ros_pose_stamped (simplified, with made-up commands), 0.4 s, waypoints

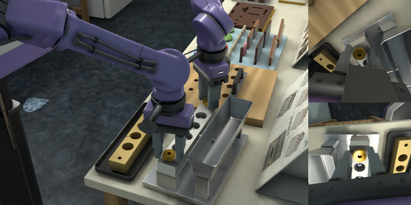R 527 41 108, 0 0 -100, -96 -28 0, 37. L 504 268 107, -1 0 -100, 82 -57 -1, 37. Base. Camera 901 -550 724, -47 68 -57, 83 55 -3
right_pose: {position: {x: 0.5269, y: 0.0406, z: 0.1083}, orientation: {x: -0.800, y: 0.599, z: 0.000, w: 0.002}}
right_gripper: {position: 0.0366}
left_pose: {position: {x: 0.5036, y: 0.2680, z: 0.1075}, orientation: {x: -0.885, y: -0.465, z: 0.002, w: 0.003}}
left_gripper: {position: 0.0373}
base: {forward: 0.0000, left: 0.0000, turn_left: 0.000}

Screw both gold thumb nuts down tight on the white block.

right_pose: {position: {x: 0.5267, y: 0.0409, z: 0.1087}, orientation: {x: -0.948, y: 0.319, z: 0.001, w: 0.002}}
left_pose: {position: {x: 0.5038, y: 0.2677, z: 0.1078}, orientation: {x: -0.695, y: -0.719, z: -0.001, w: 0.005}}
base: {forward: -0.0001, left: 0.0000, turn_left: 0.000}
